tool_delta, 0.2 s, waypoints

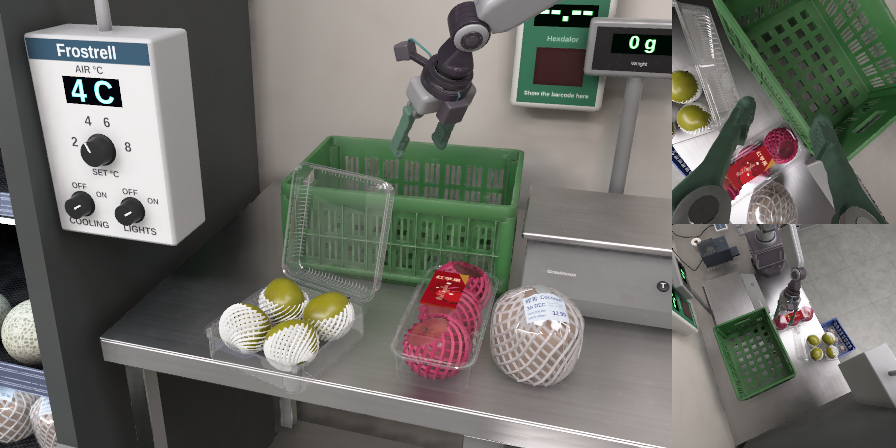R 123 318 986, -19 85 50, 90 -4 42, 59. Camera 598, 0 42 91, 100 1 0

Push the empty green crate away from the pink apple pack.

R499547516494504518501
